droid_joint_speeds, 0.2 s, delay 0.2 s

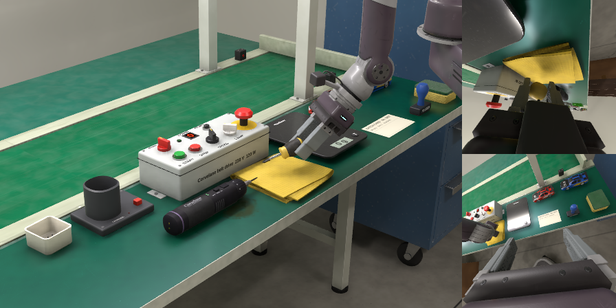R joints -19 -1 57 106 -55 -30 -141, 401 21 1032, 39 56 -73, 66 -72 -20, 94. L joints 15 36 81 63 -98 42 0, 284 404 811, -9 66 -74, -99 -14 0, 36. Torso joints 800. Camera -1101 650 1459, 90 -7 -43, -7 -100 0

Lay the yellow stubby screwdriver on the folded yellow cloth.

[0.00, 0.01, 0.00, 0.00, 0.00, 0.00, 0.00, 0.00, 0.00, 0.12, -0.02, -0.09, -0.01, 0.00, 0.01, 0.72, 0.000]
